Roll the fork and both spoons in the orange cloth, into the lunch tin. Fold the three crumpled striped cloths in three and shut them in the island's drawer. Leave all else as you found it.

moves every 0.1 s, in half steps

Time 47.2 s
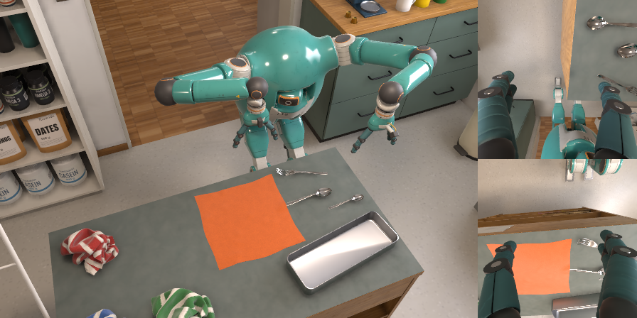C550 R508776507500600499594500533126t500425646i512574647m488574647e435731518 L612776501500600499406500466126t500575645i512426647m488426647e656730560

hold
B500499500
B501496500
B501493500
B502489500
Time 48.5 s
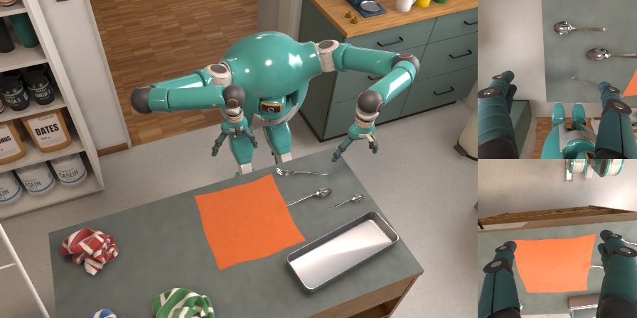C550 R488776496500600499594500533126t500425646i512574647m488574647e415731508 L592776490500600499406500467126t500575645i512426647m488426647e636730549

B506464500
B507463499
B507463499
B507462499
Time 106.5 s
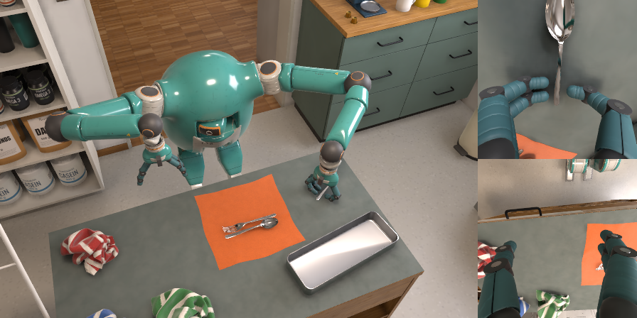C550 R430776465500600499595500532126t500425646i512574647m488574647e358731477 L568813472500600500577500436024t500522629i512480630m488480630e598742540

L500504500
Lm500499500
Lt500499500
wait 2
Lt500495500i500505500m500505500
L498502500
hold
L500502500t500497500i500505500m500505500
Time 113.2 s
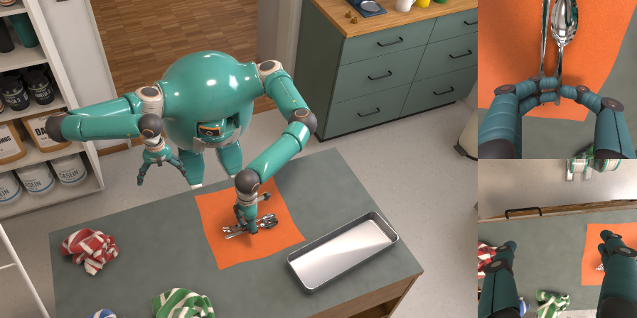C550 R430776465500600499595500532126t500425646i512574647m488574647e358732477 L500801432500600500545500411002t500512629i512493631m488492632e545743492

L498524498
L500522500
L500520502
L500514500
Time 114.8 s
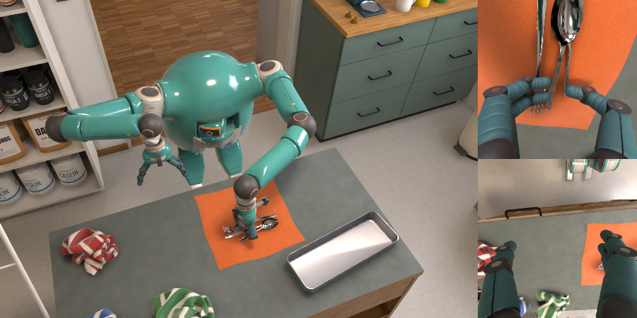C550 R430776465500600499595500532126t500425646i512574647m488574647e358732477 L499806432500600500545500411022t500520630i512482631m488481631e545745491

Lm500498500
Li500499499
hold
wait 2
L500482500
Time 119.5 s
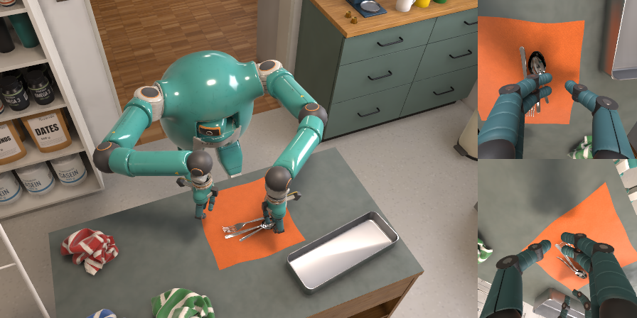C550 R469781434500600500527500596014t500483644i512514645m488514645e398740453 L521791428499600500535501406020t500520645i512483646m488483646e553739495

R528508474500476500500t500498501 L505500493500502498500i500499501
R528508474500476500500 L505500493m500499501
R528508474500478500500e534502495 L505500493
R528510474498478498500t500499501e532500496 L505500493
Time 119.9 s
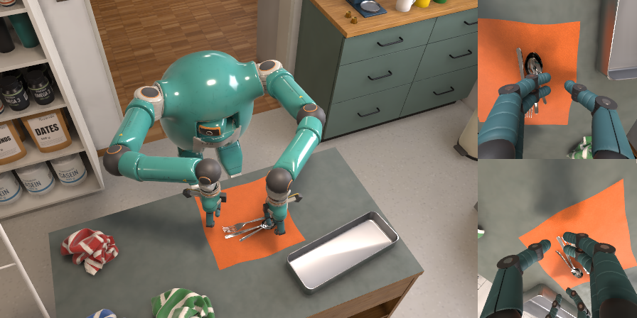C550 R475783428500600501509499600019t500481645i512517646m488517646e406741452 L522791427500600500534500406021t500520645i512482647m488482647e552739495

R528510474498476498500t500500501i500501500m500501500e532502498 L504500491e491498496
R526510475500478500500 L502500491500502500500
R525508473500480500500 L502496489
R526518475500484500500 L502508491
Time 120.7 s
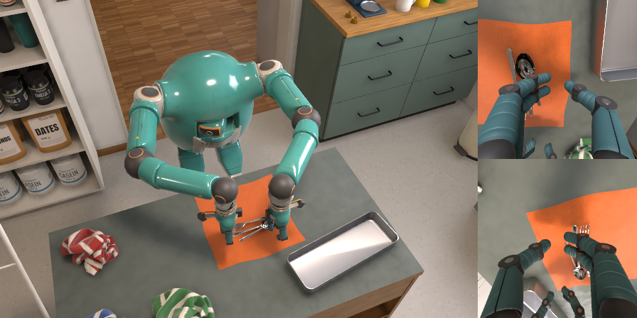C550 R486790417500600501482499598020t500481646i512518646m488518646e421745451 L524794423500600500533500406021t500520645i512482647m488482647e547741493

R523530473498488500500 L504520489
R524532475498488500500 L504522489
R524534475500488498500 L504522489
R522536475500486498500 L504522489
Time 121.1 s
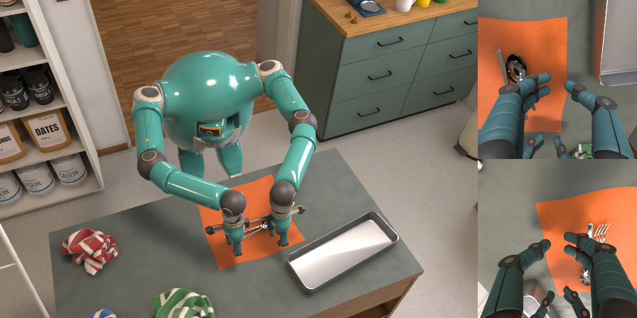C550 R491797411500600500473500596020t500481646i512518646m488518646e430748452 L525798420500600501533500406021t500520645i512482647m488482647e545744492

R520532476500488500500 L502522489
R511520486498492500500 L503514493
R505506495
hold
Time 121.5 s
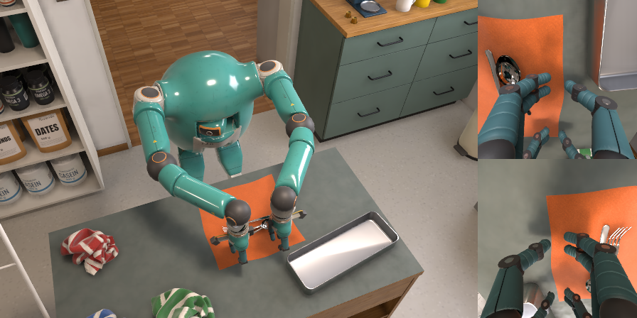C550 R494801408500600500466500594020t500481646i512518646m488518646e435751454 L526801419500600501533500406021t500520645i512482647m488482647e543746491

hold
R499508504t500496500i500504500m500504500 L499508504t500504500i500495500m500496500
R498516511t500495500i500505500m500505500 L500518510m500495500
R496520513 L500522512t500504500
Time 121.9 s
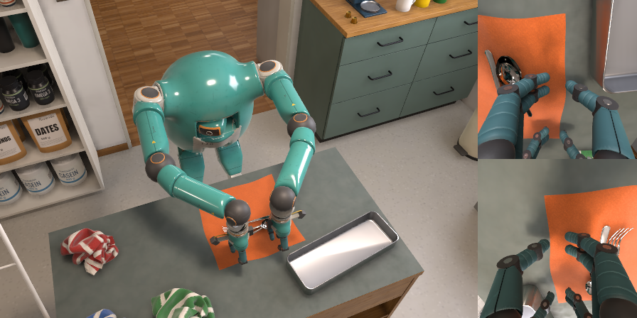C550 R494803409500600500466500594025t500478646i512521647m488521647e434752453 L525803420500600500533500406026t500522645i512479647m488479647e545746492

R496520513 L498520513
R496520513 L499520515
R496518511 L500518512
R497512507 L499512506
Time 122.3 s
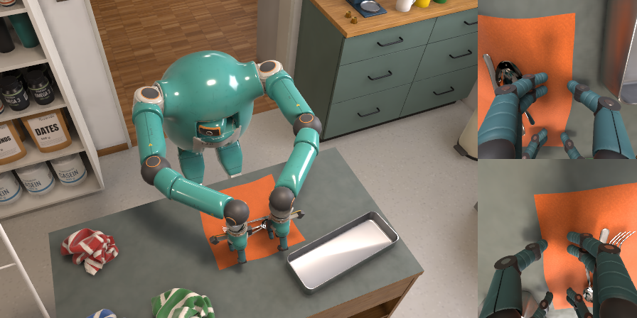C550 R493807411500600499467500594029t500476646i512523647m488523647e430754452 L525807422500600500533500406030t500524645i512477647m488477647e550748493

Re500494498 L500504502
hold
hold
hold
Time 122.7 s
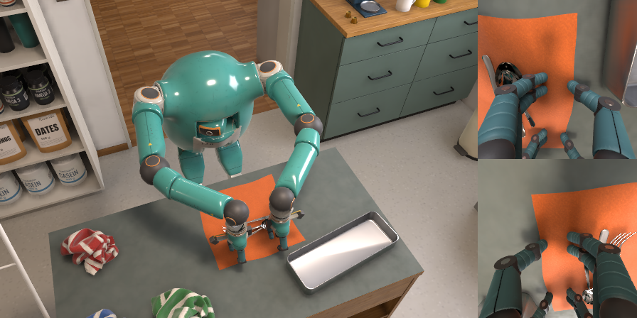C550 R493808412500600500467500594029t500476646i512523646m488523646e430753452 L525808423500600500533500406030t500524645i512477647m488477647e550748493

R500502500 L500502500
R500504500 L500504500
L500506500
R500506500 L500506500
hold
L500506498
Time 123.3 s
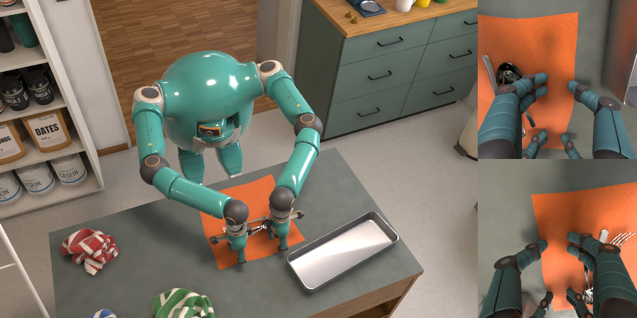C550 R493808412500600499467501594029t500476646i512522646m488522646e430753452 L525808423500600500533500406030t500524645i512478647m488477646e550749493

hold
Ri500501501 Li500499500
hold
Rm500501501 L500506500
Ri500502501
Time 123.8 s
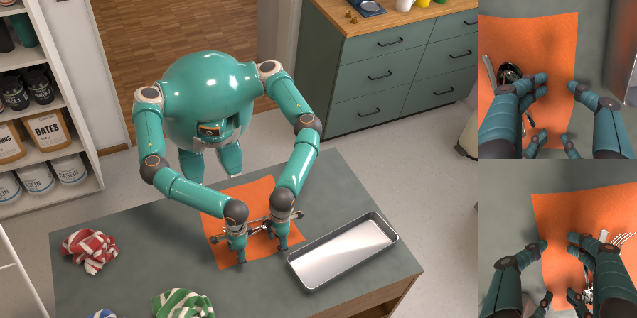C550 R493808412500600499467501594029t500476646i512522646m488522646e430753452 L525808423500600500533500406030t500524645i512477646m488477646e550749493

hold
Rm500501500
hold
Rt500504500i500497500m500496500 Lt500496500i500503500m500503500
Rt500505500i500495500m500495500 Lt500495500i500504500m500504500
Li500504500
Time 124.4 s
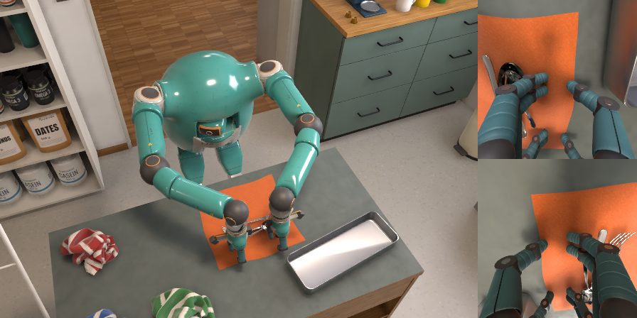C550 R493808412500600499467501594027t500476646i512522647m488520647e430753452 L525808423500600500533500406027t500522646i512479646m488478646e551749493

Rt500506500i500495500m500495500 Lt500495500i500505500m500505500
Rt500506500i500494500m500495500 Lt500495500i500504500
Rt500506500i500499500m500495500 Lt500495500i500504500m500505500
Rt500507499m500495500 Lt500495500i500505500m500500499
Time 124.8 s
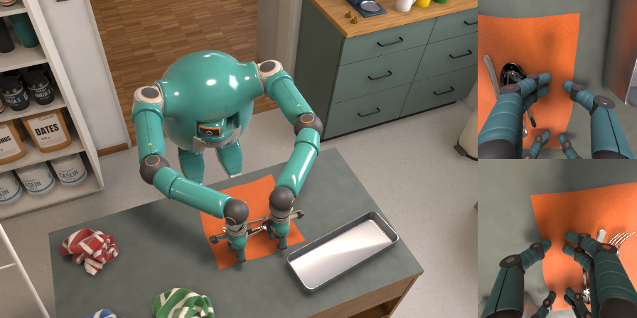C550 R493807412500600500467500594017t500483646i512520647m488515647e430753452 L525808423500600500533500406018t500516646i512484646m488479647e551749493

Rt500506499m500495500 L501508496t500495500m500499500
R500506498t500506500m500495500 Lt500495500i500505500
Rt500506500m500495500 Lt500495500i500502500
Rt500505500m500494500 Lt500494500i500501500
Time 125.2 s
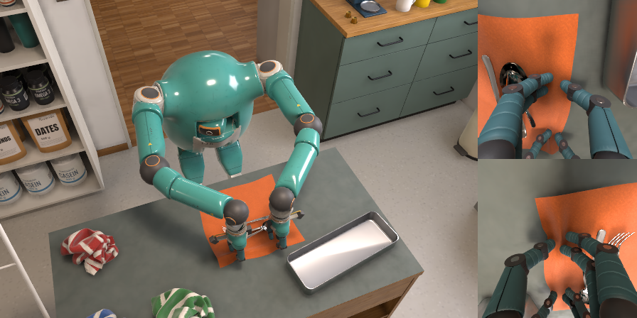C550 R493807412500600500466500594010t500489646i512521647m488511647e430753452 L525808423500600500533500406013t500512646i512486647m488478647e550749493

Rt500506500 L500506500t500494500
Rt500507499m500498499 Lt500493499
Rt500507499 Lt500492499
Rt500505498i500497499m500494498 Lt500492499
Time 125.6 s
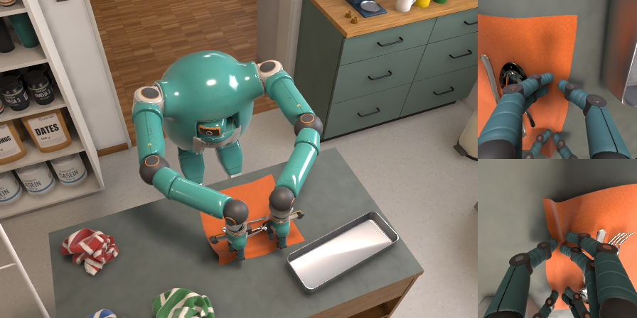C550 R493807412500600500466500594005t500493647i512520647m488511648e430753452 L525808422500600500533499406009t500508647i512486647m488478647e551748493

R500506500t500512493i500490497m500487495 L500508502t500497499i500502500m500501500
Rt500519489i500485495m500481492 Lt500489494i500508497m500508498
Rt500520488i500485494m500480491 Lt500482490i500514495m500514496
Ri500490496 Lt500478487i500517493m500518494
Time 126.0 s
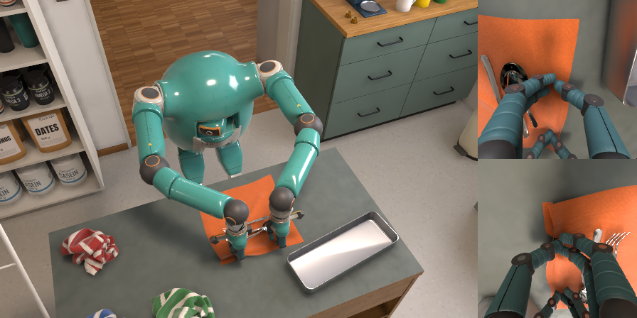C550 R493808412500600500466500594000t500501642i512511644m488504645e430754452 L525809423500600500533500406000t500500643i512492645m488483645e551749493

Lt500485491i500513494m500514495
Li500513494
R500500500 L500500500t500488493i500513494
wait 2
Li500514494m500508497
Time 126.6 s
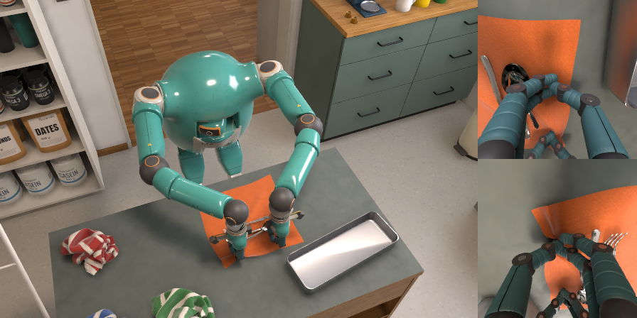C550 R493808412500600500466500594000t500501642i512511644m488504645e430753452 L525809423500600500533500406000t500495641i512493645m488489644e551749493

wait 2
R500500498 L500498498t500495496i500508496m500503498
R500498500 L500496498t500517503i500491501m500490502
R500494500 L500494498t500532505i500478502m500478503
R500492500 L500492498t500536504i500477502m500476503
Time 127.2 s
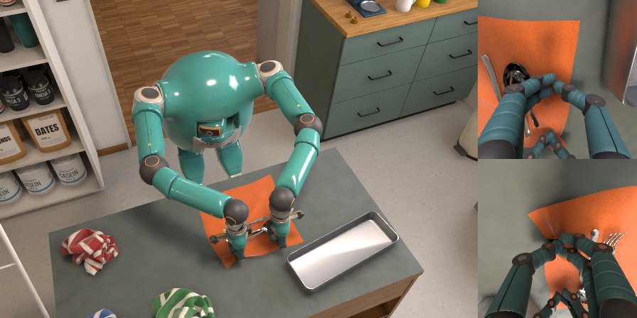C550 R493807412500600500466500594000t500501642i512511644m488503645e430753452 L525808423500600500533500406008t500509644i512486646m488482645e550748493

R500494500 L500490498t500529502i500478501
R500494502 L500492498
R500492502 L500492498
R500492500 L500492498
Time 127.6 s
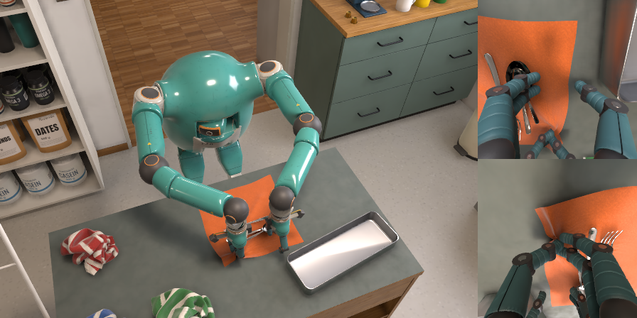C550 R493805412500600500466500594000t500501642i512511644m488503645e429752452 L525806422500600500533500406054t500537646i512465647m488465647e550747493

R500494500 L500492498
R500494502 L500494498
R498494502 L500492498
R498494500 L500492498
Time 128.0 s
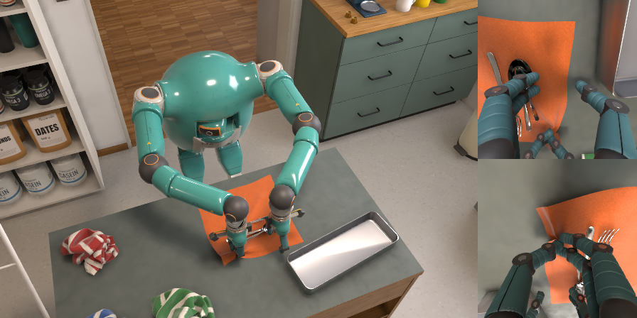C550 R493804412500600500466500594000t500501642i512511644m488503645e429752452 L525804422500600500533500406056t500537646i512464647m488465647e549747493

R500494500 L500492498
R500494500 L500492498
R500496502
hold
